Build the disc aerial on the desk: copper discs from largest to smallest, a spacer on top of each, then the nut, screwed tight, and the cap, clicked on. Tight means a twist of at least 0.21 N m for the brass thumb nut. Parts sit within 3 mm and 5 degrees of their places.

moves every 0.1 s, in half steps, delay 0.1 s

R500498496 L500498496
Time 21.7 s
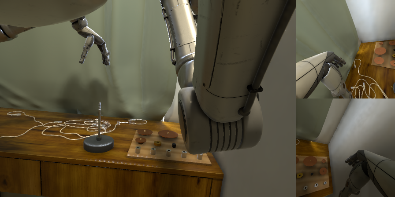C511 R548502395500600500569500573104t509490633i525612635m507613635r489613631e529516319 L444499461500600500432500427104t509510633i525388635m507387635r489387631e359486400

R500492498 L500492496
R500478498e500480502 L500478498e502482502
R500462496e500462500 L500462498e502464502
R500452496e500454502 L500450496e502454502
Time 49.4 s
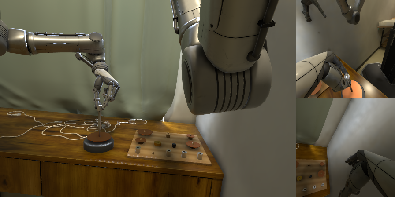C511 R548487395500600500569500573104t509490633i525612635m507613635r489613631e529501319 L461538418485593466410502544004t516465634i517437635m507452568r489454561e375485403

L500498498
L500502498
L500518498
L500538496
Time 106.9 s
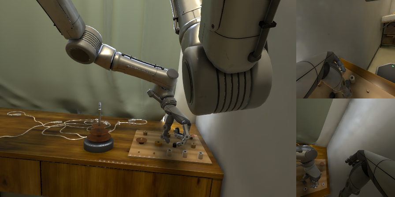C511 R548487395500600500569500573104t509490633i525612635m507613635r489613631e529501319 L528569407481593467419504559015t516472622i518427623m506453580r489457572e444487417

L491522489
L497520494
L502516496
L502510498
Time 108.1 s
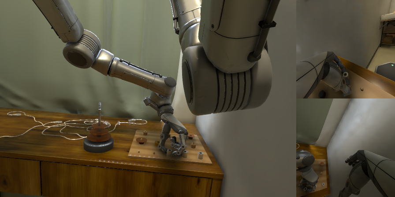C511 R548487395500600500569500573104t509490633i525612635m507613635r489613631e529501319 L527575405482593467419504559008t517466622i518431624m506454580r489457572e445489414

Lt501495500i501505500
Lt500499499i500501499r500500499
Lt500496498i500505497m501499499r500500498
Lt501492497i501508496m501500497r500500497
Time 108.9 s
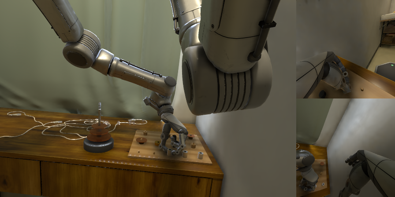C511 R548487395500600500569500573104t509490633i525612635m507613635r489613631e529501319 L527574405482593467419504559003t518463622i519434623m507453576r489456568e444488415

L500466496t500491497m500500497r500500497
L500466496t500491497m500500497r500499497
L498470498t500491497m500500497r500499497
L500480498t500491497m500500497r500499497
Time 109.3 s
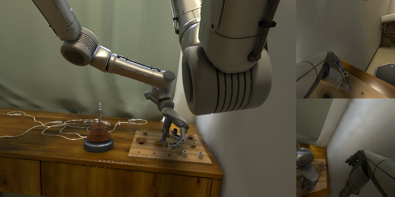C511 R548487395500600500569500573104t509490633i525612635m507613635r489613631e529501319 L527568405482593468419504559002t518462622i519434623m507453572r489456564e441486418

Lt500491497m500499497r500499498
Lt500491497r500499498
Lt500491497m500499499r500499499
L498496496t500491497m500499499r500499499
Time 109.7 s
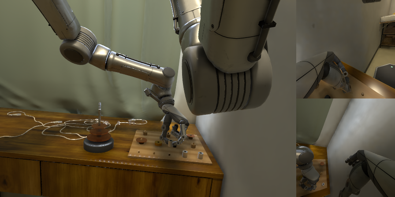C511 R548487395500600500569500573104t509490633i525612635m507613635r489613631e529501319 L527566405482593467419504559003t518462622i518434623m507452568r489454560e441486418

L486482499500498500500t500491497e487488511
L472464503t500491497e464480521
L456440506500496500500t500491497
L442424507500496500500t500491497
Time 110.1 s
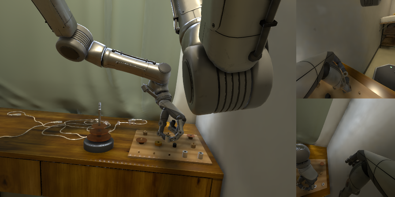C511 R548487395500600500569500573104t509490633i525612635m507613635r489613631e528501319 L522559406482593467418504557003t518462622i519434623m507451568r489454560e432482422

L435414510500496500500t500491497
L433412510500494502500t500491497
L431414510500494502500t500491497
L429418511500496502500t500491497
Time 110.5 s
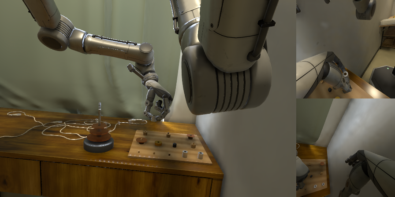C511 R548487395500600500569500573104t509490633i525612635m507613635r489613631e529501319 L507541409483593468416503554003t518462622i518434623m507451567r489454560e412472428

L421428513498496502500t500491497e421442515
L409442514498494502500t500491497i501508497e414438508
L401462517t500491497
L395478518500496502500t500491497
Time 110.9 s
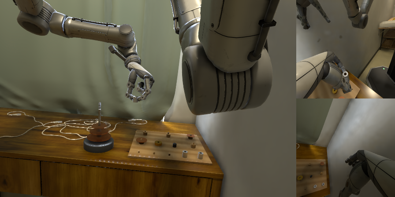C511 R548487395500600500569500573104t509490633i525612635m507613635r489613631e529501319 L488528413484593468414503551003t518462622i518434623m507451567r489454560e393459430

L393490518500496502500t500491497
L397498518500496502500t500491497
L415502514500496502500t500491497
L437504510t500491497
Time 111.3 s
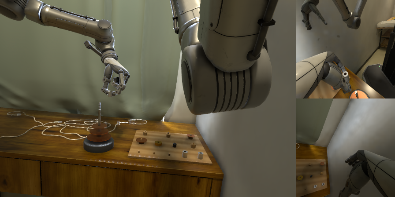C511 R548487395500600500569500573104t509490633i525612635m507613635r489613631e529501319 L466528417485594468412502548003t518462622i518434623m507451567r489454560e376449425

L460510506t500491497
L480516502498500502500t500491497
L492520499t500491497
L498522496t500491497
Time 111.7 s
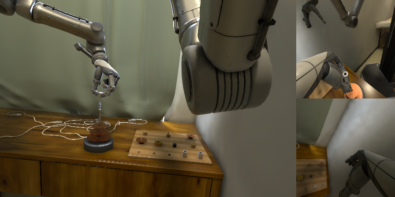C511 R548487395500600500569500573104t509490633i525612635m507613635r489613631e529501319 L461531418484593467412502547003t518462622i518434623m507451567r489454560e373448424

L500512496t500491497
Lt500491497
L500498498502500500500t500491497
Lt500491497
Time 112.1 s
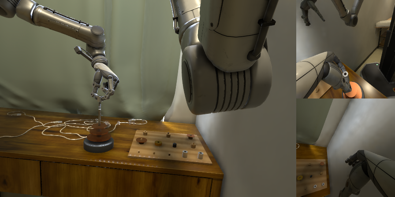C511 R548487395500600500569500573104t509490633i525612635m507613635r489613631e529501319 L461533418484593468412502547003t518462622i518434623m507451567r489454560e373450423

Lt500491497
Lt500491497
Lt500491497
Lt500491496
Lt500491496
L502498496t500491497
L502500496t499491497
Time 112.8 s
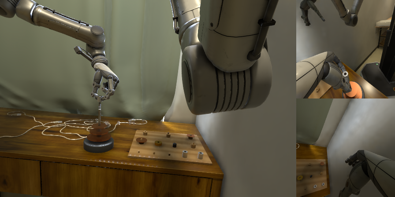C511 R548487395500600500569500573104t509490633i525612635m507613635r489613631e529501319 L461533418484593468412501547003t518462622i518434623m507451567r489454560e373450423

Lt499491497
L500504498t499491497
L500506498t499491497
Lt499491497
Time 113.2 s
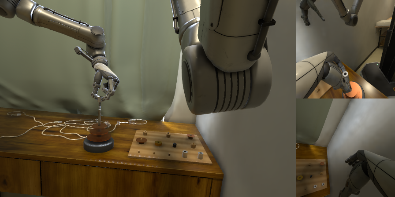C511 R548487395500600500569500573104t509490633i525612635m507613635r489613631e529501319 L461534418484593468412501548003t518462622i518434623m507451567r489454560e374451423

Lt499491497
Lt499491497
Lt499491496
L500500496t499491496
L500508496t499491497
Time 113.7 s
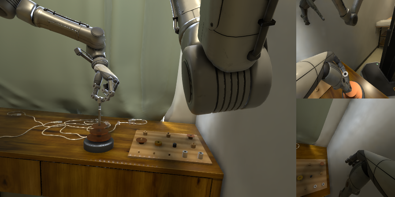C511 R548487395500600500569500573104t509490633i525612635m507613635r489613631e529501319 L461534418484593468412501548003t518463622i518434623m507451567r489454560e374451423

L500516498t499491497
L500522498t499491497
L502524496t499491497
L502520496t499491497
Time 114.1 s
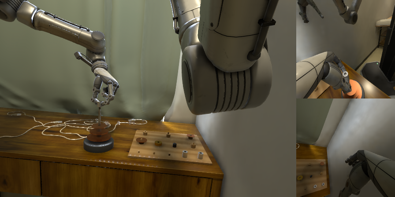C511 R548487395500600500569500573104t509490633i525612635m507613635r489613631e529501319 L461539418484593468412501548003t518463622i518434623m507451567r489454560e375454423

L500514498t499491496
Lt499491496
Lt499491497
Lt499491498
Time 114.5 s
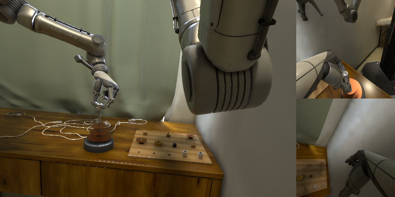C511 R548487395500600500569500573104t509490633i525612635m507613635r489613631e529501319 L461541418484593468412501547003t518463621i519435623m507451567r489454560e375455423

Lt499491498
Lt499491498
Lt499491497
L502500498t499491497
L500500498t499491497
L498500498t499491497
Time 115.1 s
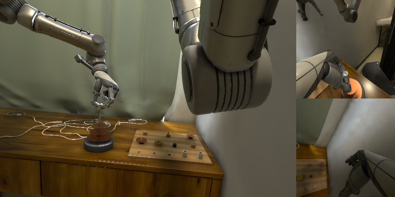C511 R548487395500600500569500573104t509490633i525612635m507613635r489613631e529501319 L461541418484593468412501547003t518463621i519435623m507451567r489454560e375455423

Lt499491497
L499498494t499491497
Lt499491497
L501498494t499491497
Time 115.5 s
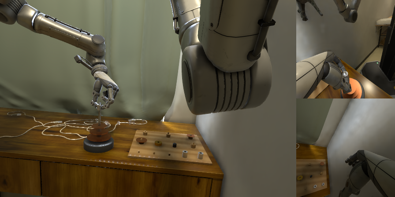C511 R548487395500600500569500573104t509490633i525612635m507613635r489613631e529501319 L461541418484593468412501547003t518463621i518434623m507451567r489454560e375455422

L504498496t499491497
L504498498t499491497
L502498498t499490497
L500500498t499490497
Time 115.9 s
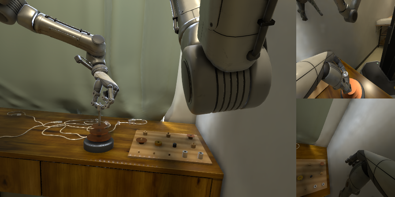C511 R548487395500600500569500573104t509490633i525612635m507613635r489613631e529501319 L461541418484593468412501547004t518463622i519435623m507451567r489454560e375455423

Lt499490497
Lt499491496
Lt499491496
Lt499491497
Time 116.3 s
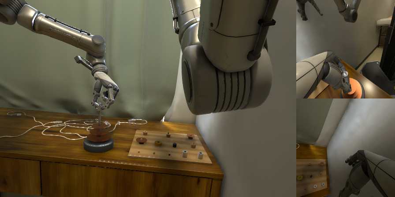C511 R548487395500600500569500573104t509490633i525612635m507613635r489613631e529501319 L461542418484593468412501548003t518463621i519435623m507451567r489454560e375456422

L500500496t499491497
L500514496t499491497
L500534496t499491497e514520501
L500550498t499490497
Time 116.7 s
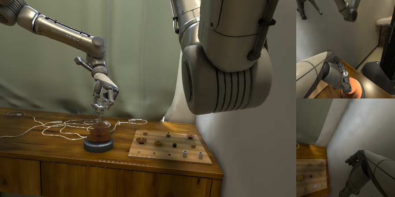C511 R548487395500600500569500573104t509490633i525612635m507613635r489613631e529501319 L461545418484593468412501548004t518463622i519435623m507451567r489454560e376458422

L502558498t499491497
L500548496t499491497
L500530496t499491496
L500514496t499491496
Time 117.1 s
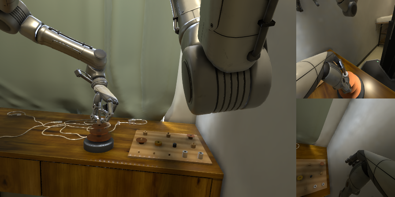C511 R548487395500600500569500573104t509490633i525612635m507613635r489613631e529501319 L461556418484593468412502548003t518463622i519435623m507451567r489454560e379464421

Lt498491497
L500498498t498491497
Lt498490497
Lt499492498i501506498
Lt499497499i500502499
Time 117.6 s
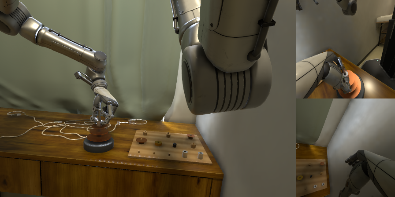C511 R548487395500600500569500573104t509490633i525612635m507613635r489613631e529501319 L461556418484593468412501548003t518463622i518435623m507451567r489454560e379465421

Lt500501500i500500499
Li500499500
Lt500501500
Lt500501500i500499500
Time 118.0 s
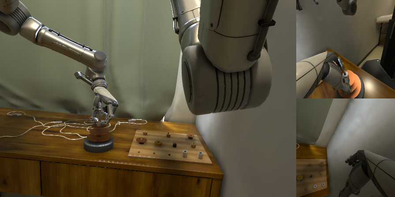C511 R548487395500600500569500573104t509490633i525612635m507613635r489613631e529501319 L461556418484593468412501548006t517464622i518433623m507451567r489454560e379465421

Lt500503500i500498500
Lt499504500i499496500
Li499497500m500501503r500501502
Lm500501506r500501506
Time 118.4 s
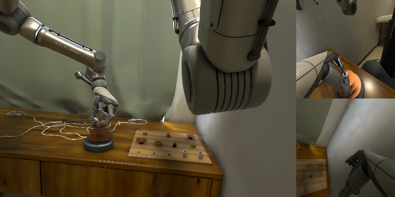C511 R548487395500600500569500573104t509490633i525612635m507613635r489613631e529501319 L461556418484593468412501547011t517468622i518429623m507452568r489454560e379465421

L502496498t500502500i500499500m500500506r500501507
L502480498t499505500i499496500m500500507r500501506
L500460498t499509500i499492500m500500506r500501505
L500432500t498511500i499490500m500501505r500501504
